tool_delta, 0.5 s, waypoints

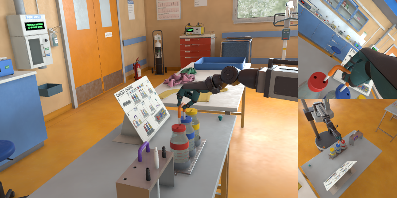R 120 356 1026, -41 89 18, -79 -45 43, 9, tips 15 40 121, 21 64 123, 3 65 125, -9 32 78, -18 32 70. Base. Camera 1374, -2 30 95, 100 6 0

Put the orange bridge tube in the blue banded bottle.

R498492517500500500491t501507497i500496499m500498499r500500499l501500500 B500500500
